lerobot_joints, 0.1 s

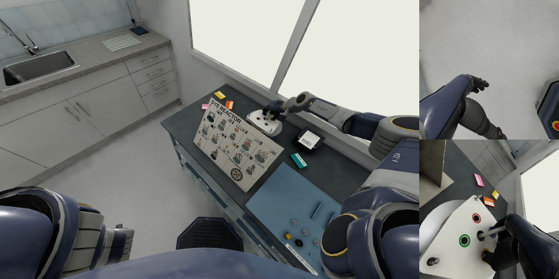R joints 40 83 -115 47 -51 31 123, 673 -310 960, 14 -12 -98, 76 66 3, 14, tips 14 31 123, 15 75 125, 6 43 66, -14 53 115, -21 40 53. L joints 96 17 -1 22 -6 -34 -33, 29 467 574, -38 -44 -81, -38 -73 57, 96, tips 15 12 123, 21 -106 124, 4 -106 125, -13 -107 122, -28 -104 102. Torso joints 700. Base. Camera 106 2 1550, 57 2 -82, 4 -100 0
{"right_j1.pos": 40.4, "right_j2.pos": 82.5, "right_j3.pos": -115.5, "right_j4.pos": 47.4, "right_j5.pos": -51.1, "right_j6.pos": 31.2, "right_j7.pos": 122.9, "right_grip.pos": 14, "right_thumb_x.pos": 14.1, "right_thumb_y.pos": 30.8, "right_thumb_z.pos": 123.0, "right_index_x.pos": 15.1, "right_index_y.pos": 75.3, "right_index_z.pos": 124.9, "right_middle_x.pos": 6.3, "right_middle_y.pos": 43.4, "right_middle_z.pos": 65.6, "right_ring_x.pos": -13.9, "right_ring_y.pos": 52.7, "right_ring_z.pos": 114.5, "right_little_x.pos": -20.6, "right_little_y.pos": 39.6, "right_little_z.pos": 53.0, "left_j1.pos": 96.4, "left_j2.pos": 17.2, "left_j3.pos": -0.6, "left_j4.pos": 22.3, "left_j5.pos": -6.4, "left_j6.pos": -34.3, "left_j7.pos": -33.0, "left_grip.pos": 100, "left_thumb_x.pos": 15.1, "left_thumb_y.pos": 12.0, "left_thumb_z.pos": 123.1, "left_index_x.pos": 21.1, "left_index_y.pos": -105.7, "left_index_z.pos": 124.2, "left_middle_x.pos": 4.0, "left_middle_y.pos": -106.2, "left_middle_z.pos": 125.3, "left_ring_x.pos": -12.5, "left_ring_y.pos": -106.9, "left_ring_z.pos": 121.5, "left_little_x.pos": -28.1, "left_little_y.pos": -104.4, "left_little_z.pos": 102.2, "t1.pos": 699.7, "forward.pos": 0.0, "left.pos": 0.0, "turn_left.pos": 0.0}

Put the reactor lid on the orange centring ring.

{"right_j1.pos": 40.2, "right_j2.pos": 82.3, "right_j3.pos": -115.4, "right_j4.pos": 47.0, "right_j5.pos": -51.1, "right_j6.pos": 31.3, "right_j7.pos": 122.8, "right_grip.pos": 1, "right_thumb_x.pos": 16.1, "right_thumb_y.pos": 42.8, "right_thumb_z.pos": 119.0, "right_index_x.pos": 17.1, "right_index_y.pos": 59.3, "right_index_z.pos": 121.9, "right_middle_x.pos": 6.3, "right_middle_y.pos": 43.4, "right_middle_z.pos": 66.0, "right_ring_x.pos": -12.9, "right_ring_y.pos": 51.8, "right_ring_z.pos": 115.5, "right_little_x.pos": -20.6, "right_little_y.pos": 39.7, "right_little_z.pos": 52.9, "left_j1.pos": 96.4, "left_j2.pos": 17.2, "left_j3.pos": -0.6, "left_j4.pos": 22.2, "left_j5.pos": -6.4, "left_j6.pos": -34.3, "left_j7.pos": -32.9, "left_grip.pos": 100, "left_thumb_x.pos": 15.1, "left_thumb_y.pos": 12.0, "left_thumb_z.pos": 123.1, "left_index_x.pos": 21.1, "left_index_y.pos": -105.7, "left_index_z.pos": 124.2, "left_middle_x.pos": 4.0, "left_middle_y.pos": -106.2, "left_middle_z.pos": 125.3, "left_ring_x.pos": -12.5, "left_ring_y.pos": -106.9, "left_ring_z.pos": 121.5, "left_little_x.pos": -28.1, "left_little_y.pos": -104.4, "left_little_z.pos": 102.2, "t1.pos": 699.8, "forward.pos": 0.0, "left.pos": 0.0, "turn_left.pos": 0.0}
